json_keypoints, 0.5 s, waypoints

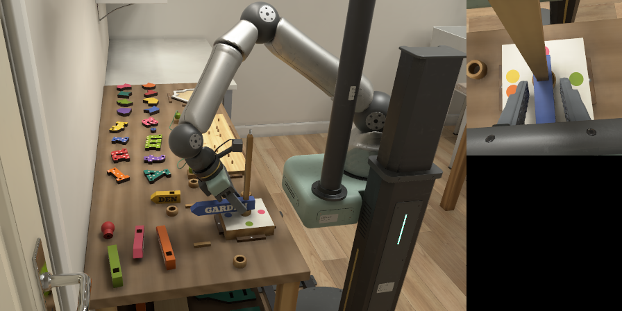R -52 379 63, 1 -58 -81, -100 -1 -1, 36. Base. Camera -915 607 679, 86 -21 -48, -21 -98 4
{"arm": {"points": [-53.1, 449.1, 160.8, -23.6, 379.4, 63.5, -80.0, 378.7, 63.2]}, "base": [0.0, 0.0, 0.000]}

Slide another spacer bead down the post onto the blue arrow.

{"arm": {"points": [-36.5, 465.7, 203.2, -7.8, 396.3, 105.4, -64.2, 395.6, 105.6]}, "base": [-0.4, 0.0, 0.000]}
